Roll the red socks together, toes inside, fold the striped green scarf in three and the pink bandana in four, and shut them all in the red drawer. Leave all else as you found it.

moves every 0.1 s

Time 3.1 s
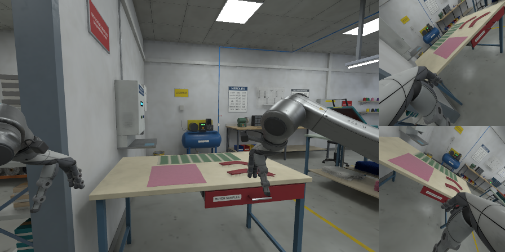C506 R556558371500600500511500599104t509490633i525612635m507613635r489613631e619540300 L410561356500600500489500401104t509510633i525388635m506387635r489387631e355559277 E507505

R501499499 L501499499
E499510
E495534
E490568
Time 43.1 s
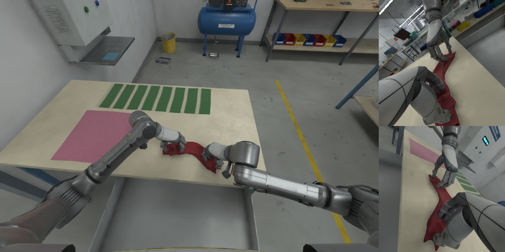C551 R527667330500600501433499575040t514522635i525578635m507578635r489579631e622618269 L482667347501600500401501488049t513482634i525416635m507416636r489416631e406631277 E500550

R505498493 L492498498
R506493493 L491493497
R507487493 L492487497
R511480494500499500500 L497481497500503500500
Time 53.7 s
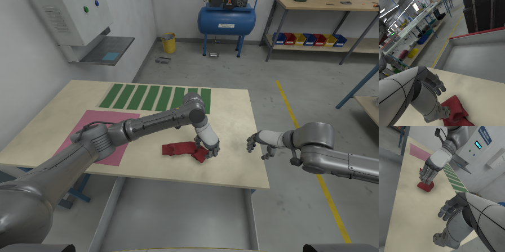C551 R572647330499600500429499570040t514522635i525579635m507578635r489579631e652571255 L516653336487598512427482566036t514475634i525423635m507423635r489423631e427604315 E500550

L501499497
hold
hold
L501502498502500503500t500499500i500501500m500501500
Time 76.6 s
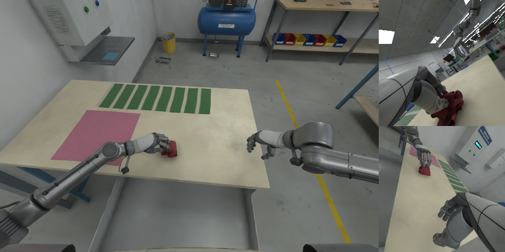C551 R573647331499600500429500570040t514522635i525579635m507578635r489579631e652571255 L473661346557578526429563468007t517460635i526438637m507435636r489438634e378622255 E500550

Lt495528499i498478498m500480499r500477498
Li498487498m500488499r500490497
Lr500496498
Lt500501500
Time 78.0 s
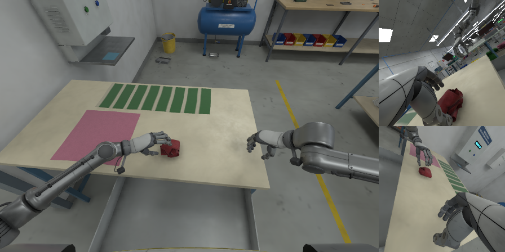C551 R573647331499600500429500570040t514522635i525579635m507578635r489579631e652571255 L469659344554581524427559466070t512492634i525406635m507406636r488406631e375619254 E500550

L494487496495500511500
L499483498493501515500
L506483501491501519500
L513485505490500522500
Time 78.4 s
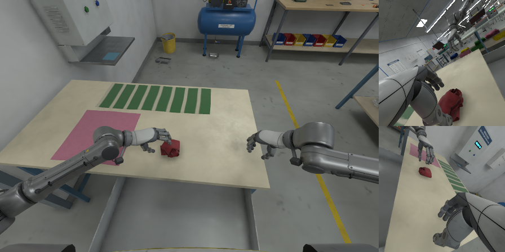C551 R573647331500600500429500570040t514522635i525579635m507578635r489579631e653571256 L469654343532594514414535462070t512492634i525406635m507406636r488406631e372613262 E500550

L519489509490499523500
L522494511490499523500
L522497510490500521500
L519499508492500518500
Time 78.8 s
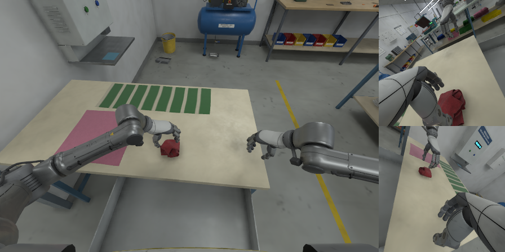C551 R573647331500600500429500570040t514522635i525579635m507578635r489579631e652571255 L477652347499600499409499459070t512492634i525406635m507406636r488406631e384612283 E500550

L513499505495500512500
L506499501498500505500
hold
hold
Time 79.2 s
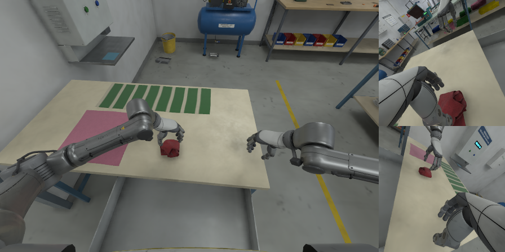C551 R573647330499600500429499570040t514522635i525579635m507578635r489579631e652571255 L480652348491599496409490459070t512492634i525406635m507406636r488406631e390610291 E500550

hold
hold
hold
L499500499
hold
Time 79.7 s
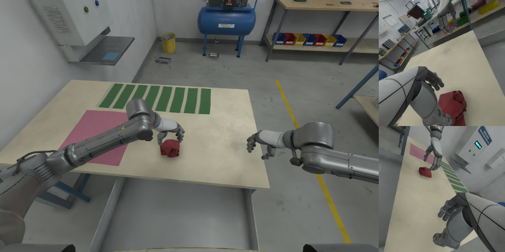C551 R573647330499600500429499570040t514522635i525579635m507578635r489579631e652571255 L480652348491600496409490459070t512492634i525406635m507406636r488406631e390610291 E500550

hold
hold
L498500500500501500500t499504500i500496500m500496500r500496500
L498501500501502499500t499507500i500493500m500493500r500493500
L498502499501504498500t498510500i500490500m500490500r500490500
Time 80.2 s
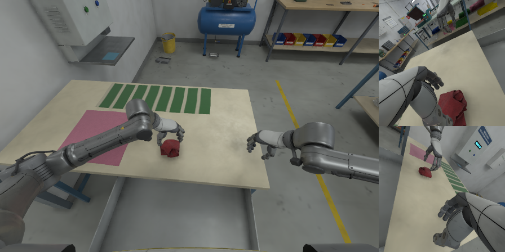C551 R573647330499600500429499570040t514522635i525579635m507578635r489579631e652571255 L479652349492600496409491460077t511495634i525402635m507402636r488402631e389610291 E500550

L497504499501507497500t499509500i500491500m500491500r500491500
L496505500501508496500
L496506499501509496500
L496508499501508497500
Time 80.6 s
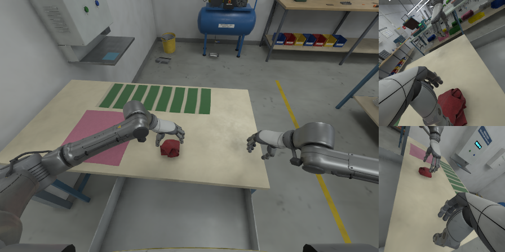C551 R573647330499600500429499570040t514522635i525579635m507578635r489579631e652571255 L478655349497600499404497473095t510504634i525393635m507394636r488393631e387609290 E500550

L496510500501507497500
L497513499501505497500
L498516499501503498500
L499517499
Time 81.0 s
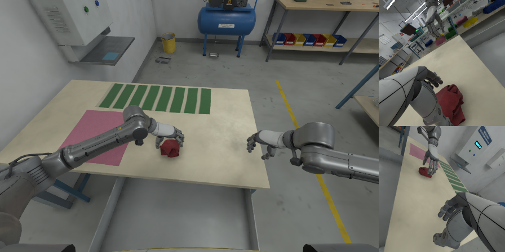C551 R573647330499600500429499570040t514522635i525579635m507578635r489579631e652571255 L477662349500600500402500479095t510504634i525393635m507394636r488393631e386610288 E500550

L499518499
L500516499
L500512499
L500506499
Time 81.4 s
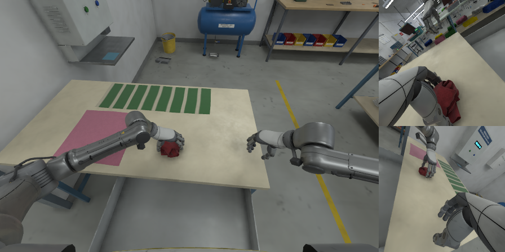C551 R573647330499600500429499570040t514522635i525579635m507578635r489579631e652571255 L478669349500600500402500479095t510504634i525393635m507394636r488393631e388613287 E500550

hold
Li500501500
Lt500495501i500503501m500501500r500504500
Lt500490501i500506501m500503500r500505500
Lt500486501i500508501m500504500
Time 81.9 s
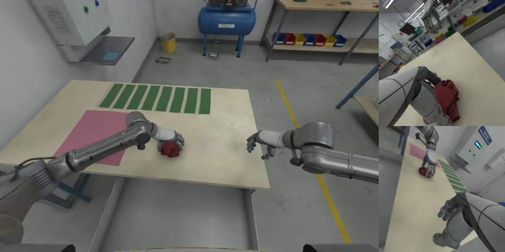C551 R573647330499600500429499570040t514522635i525579635m507578635r489579631e652571255 L478669349500600500402500479085t511498635i525398636m507395636r488397631e388613287 E500550

Lt499489501r500502500
Lt499492500i500505500m500504500r500503500
Lt499494500i500504500m500504500r500504500
Lt499496499
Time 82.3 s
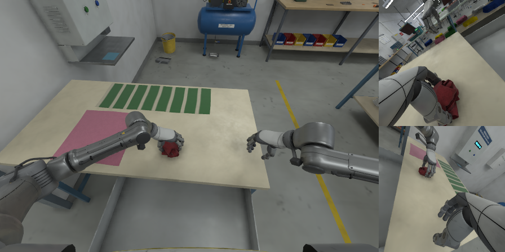C551 R573647330499600500429499570040t514522635i525579635m507578635r489579631e652571255 L478669349500600500402500479070t512488636i525404637m507399636r488400631e388613287 E500550

L500499499t499496499i500504500m500504500r500504500
Lt499496499i500504500m500504500r500504500
L500500500t499494498i500506499m500506499r500506500
L500500500t499493498i500508499m500508499r500507500
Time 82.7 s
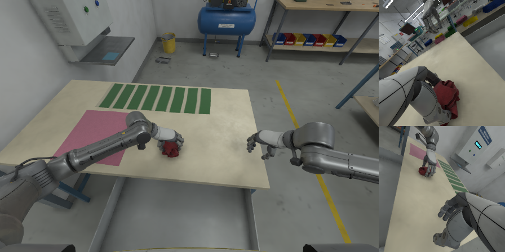C551 R573647330499600500429499570040t514522635i525579635m507578635r489579631e652571255 L478669349500600500402500479060t513483635i525409636m507404635r489406631e388613287 E500550

Lt500491498i500509498m500509499r500509500
L500499499t500491499i500510499m500510500r500510500
Lt500491499i500509499m500509500r500509500
L500500499t500492499i500507500m500507500r500508500
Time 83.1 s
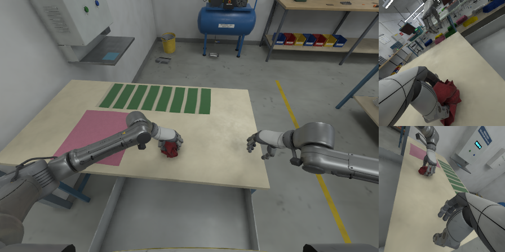C551 R573647330499600500429499570040t514522635i525579635m507578635r489579631e652571255 L478669349500600500402500479036t515472633i525422635m507418635r489418631e388613287 E500550

L500500499500500501500t500493499i500507500m500507500r500507500
Lt500493499i500506500m500506500r500507500
L501499499500500502500t500494499i500506499m500506500r500506500
L501499499499500503500t500494499i500506499m500505499r500506500
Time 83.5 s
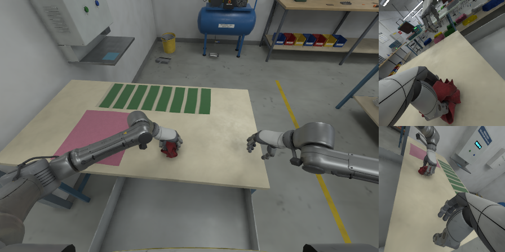C551 R573647330499600500429499570040t514522635i525579635m507578635r489579631e652571255 L478669349498600500402498479023t516466632i525428635m507424635r489426631e389613288 E500550

L500499499499500503500t500494499i499506499m500505499r500505500
L500500500499500503500t499495499m500504499r500504500
L501499500499500504500t499495499i500504499m500504500r500503500
L501499499499500504500t499495499i500504499r500503500
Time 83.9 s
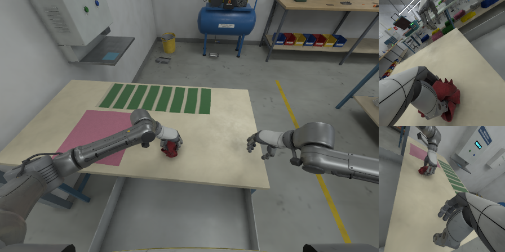C551 R573647330499600500429499570040t514522635i525579635m507578635r489579631e652571255 L479669349493600498402493479016t517463632i524432634m507429634r489431631e391612290 E500550

L501499499500500504500t499495499m500503500
L500499499500500504500t499497500i500503500r500503500
L500499499499500504500t499500500i500501500
L500499499499500504500t499501500i500501500m500501500r500502500
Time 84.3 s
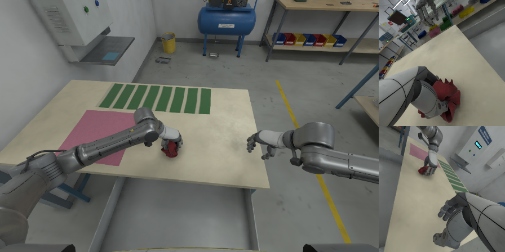C551 R573647330499600500429499570040t514522635i525579635m507578635r489579631e652571255 L479669349486599497403486479016t516464633i525433634m507431634r489434631e393612293 E500550

L501498499499500503500t499502501i500501501r500502500
L500492499t499502501i500500501
L499485499m500500501
L497477496501499498500m500501501r500501500
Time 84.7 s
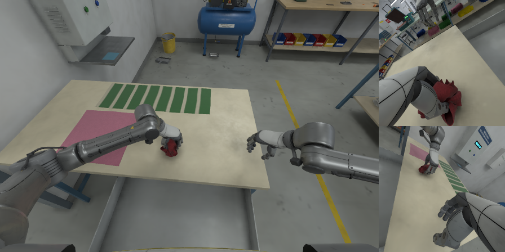C551 R573647330499600500429499570040t514522635i525579635m507578635r489579631e652571255 L479664349485599496404484479019t516467634i525432635m507431635r489436631e393610295 E500550

L493472492502497495500r500501500
L487474485503494494500i500501500r500502500
L481479478503491493500e474505468
L476488470503487493500m500501500
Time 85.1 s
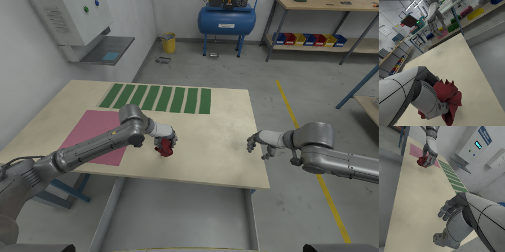C551 R573647330499600500429499570040t514522635i525579635m507578635r489579631e652571255 L473654342494600500405495468019t516467634i525433635m507432635r489437631e384609286 E500550

L472497465504484494500
L470501463504483494500
L470502461504483494500
L470503461504483494500
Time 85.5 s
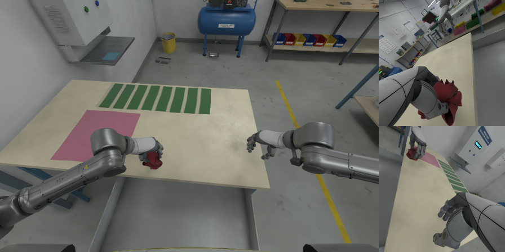C551 R573647331499600500429499570040t514522635i525579635m507578635r489579631e653571255 L463654328502600505415504448018t516467634i525433635m507432636r489438631e372614259 E500550

L470503462504483495500
L470503462504483495500
L471503462504483495500
L472506463504483494500
